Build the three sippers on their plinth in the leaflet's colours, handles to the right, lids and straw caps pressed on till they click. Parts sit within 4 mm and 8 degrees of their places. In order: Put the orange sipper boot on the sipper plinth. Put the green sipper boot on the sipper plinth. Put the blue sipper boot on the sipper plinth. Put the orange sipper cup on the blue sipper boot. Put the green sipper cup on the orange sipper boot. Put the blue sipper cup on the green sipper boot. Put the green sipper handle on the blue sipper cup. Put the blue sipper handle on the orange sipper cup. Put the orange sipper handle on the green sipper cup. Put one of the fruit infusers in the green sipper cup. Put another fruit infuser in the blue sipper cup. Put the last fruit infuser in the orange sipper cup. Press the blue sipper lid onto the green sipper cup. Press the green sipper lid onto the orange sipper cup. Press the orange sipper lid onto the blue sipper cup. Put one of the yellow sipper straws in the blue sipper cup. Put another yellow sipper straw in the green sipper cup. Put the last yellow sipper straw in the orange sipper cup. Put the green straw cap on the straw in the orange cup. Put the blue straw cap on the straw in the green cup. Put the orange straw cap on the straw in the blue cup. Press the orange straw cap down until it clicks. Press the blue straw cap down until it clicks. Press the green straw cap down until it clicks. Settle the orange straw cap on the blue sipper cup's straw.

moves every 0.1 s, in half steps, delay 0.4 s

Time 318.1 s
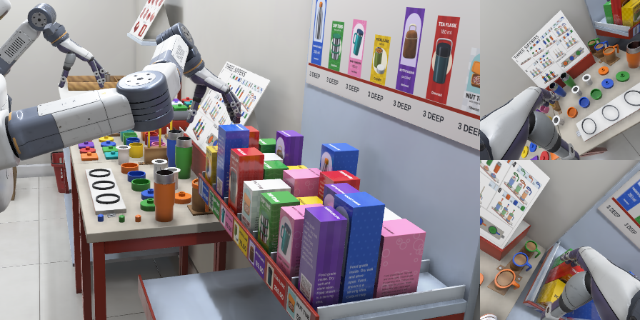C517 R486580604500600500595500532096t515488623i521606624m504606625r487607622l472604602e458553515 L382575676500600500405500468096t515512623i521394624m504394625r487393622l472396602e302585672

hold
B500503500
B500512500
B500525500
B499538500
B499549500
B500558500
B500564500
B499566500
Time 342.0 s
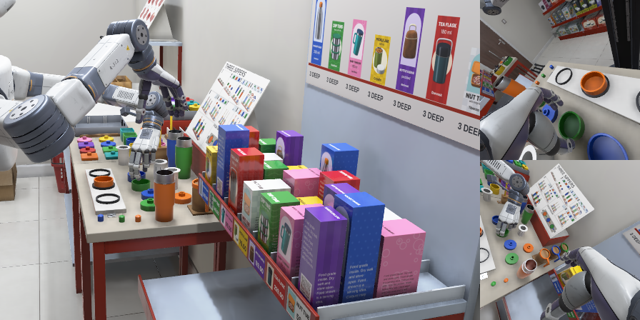C517 R453576585500600500559500581096t515488623i521606624m504606625r487607622l472604602e413564496 L429641665499600499519501598066t515494624i524413626m506413625r490460566l479461559e369590732

L503512501
L503524501
L500532500
L499528498
L500518500
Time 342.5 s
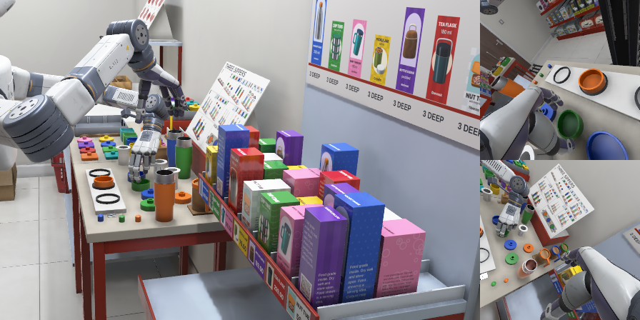C517 R453576585500600500559500581096t515488623i521606624m504606625r487607622l472604602e413564496 L430642665500600500520500598066t515494624i524413626m506413625r490460566l479461559e370590732

L500508500
hold
hold
L500500500t500495500i500505500m500505500
hold
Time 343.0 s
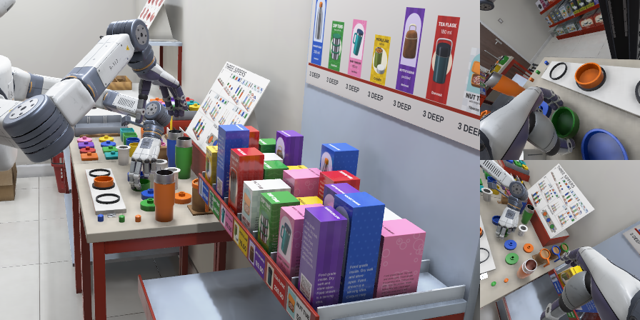C517 R453576585500600500559500581096t515488623i521606624m504606625r487607622l472604602e413564496 L430648665500600500520500598066t515494624i524413626m506413625r490460566l479461559e370593731

Lt500495500m500505500
Lt500496500i500505500m501505500
Lt500496500i500505500m501505500
Lt500501500i500505500m501500500
Lt500496500i499501500m500502500
Lt500488499i499503499m499505498r500500498l500500498
Lt501481498i499506499m499508498r500500497
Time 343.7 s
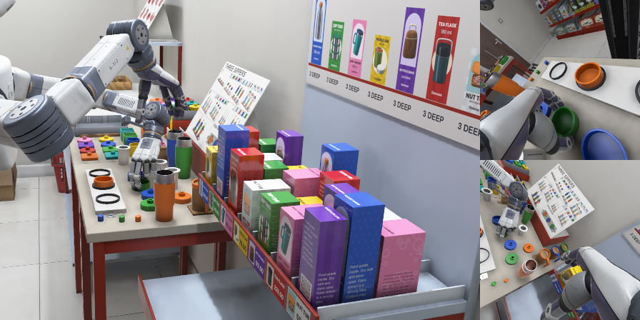C517 R453576585500600500559500581096t515488623i521606624m504606625r487607622l472604602e413564496 L430648665500600500520500598055t515489624i524419626m506419626r490460566l479461559e370593731

Lt501481498i499508499m500508498r500500497l501500497
L500484500500496500500i499509499m500510498r500500497
L500458500500490500500r500500497l501499498
L493430504500484500500r500500497l500500498e483462522
L479414511500478500500t501482497r500500497l500500498
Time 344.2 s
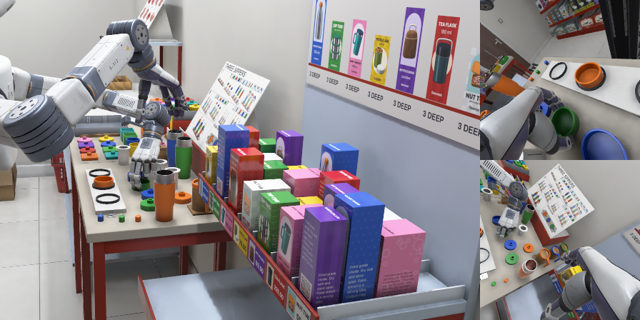C517 R453576585500600500559500581096t515488623i521606624m504606625r487607622l472604602e413564496 L430648665500600500520500598053t515488624i524420625m506420625r490460564l479461558e370593731

L457420522500472500500
L432446535500470500500r500499497l500499498
L414480547500470500500
L407508551498472501500
L409524550498472501500r499499499l500499499
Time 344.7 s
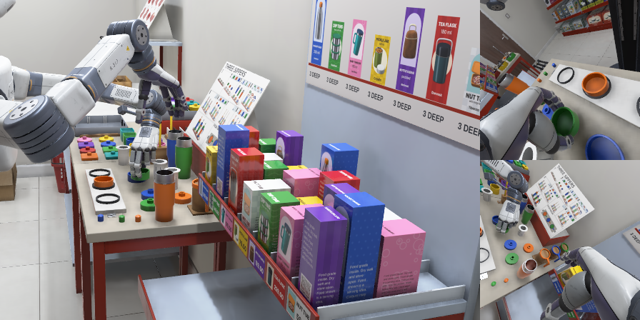C517 R453576584500600500559500581096t515488623i521606624m504606625r487607622l472604602e413564496 L427634667500600500508500600052t515487624i524421625m506420625r490460559l479460554e364586737

L413532545500472500500
L419532541500474500500
L429528537501478502500t500482497r500498499l500500499
L445524529499484503500
L462520519498490501500
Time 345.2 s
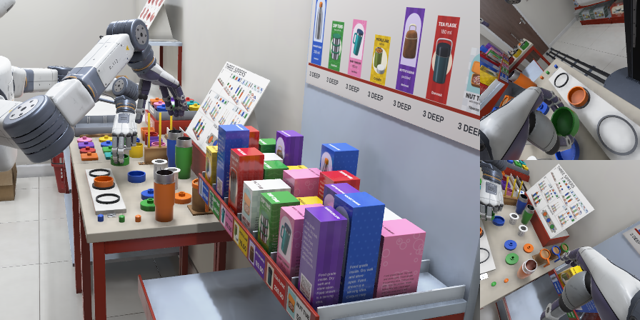C517 R453575585500600500559500581096t515488623i521606624m504606625r487607622l472604602e413564496 L409632677500600500486500599052t515487624i524421625m506420625r490459557l479459552e342584747

L480516510500494500500
L492508505
hold
hold
hold
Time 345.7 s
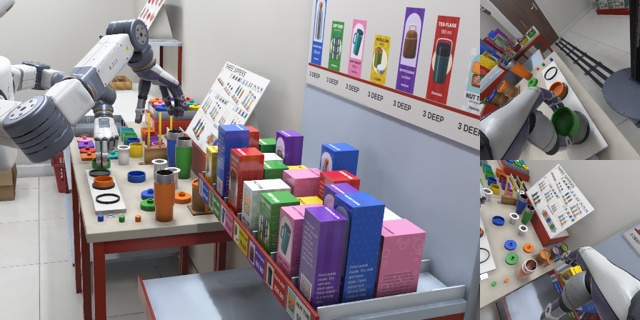C517 R453575585500600500559500581096t515488623i521606624m504606625r487607622l472604602e413564496 L393639685500600499469501595052t515487624i524421625m506420625r490457556l478459551e318582750

L503508501
L503514501
L502516499
L500512500
L500510500
L500510500
